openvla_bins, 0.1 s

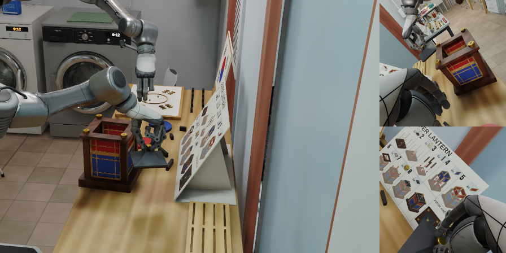R -122 55 1431, -3 91 41, 94 -11 31, 7, tips 17 40 133, 26 64 135, 5 62 134, -11 46 61. L -171 -112 1778, -4 91 41, -13 -42 90, 27, tips 15 -29 134, 25 -72 135, 7 -72 135, -11 -43 71. Base. Camera 842, 4 -91 -41

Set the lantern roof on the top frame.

121 111 130 128 114 122 0 128 128 128 128 128 128 128 129 128 128 128 128 128 128 128 128 128 128 67 128 128 128 128 128 128 128 128 128 128 128 128 128 128 128
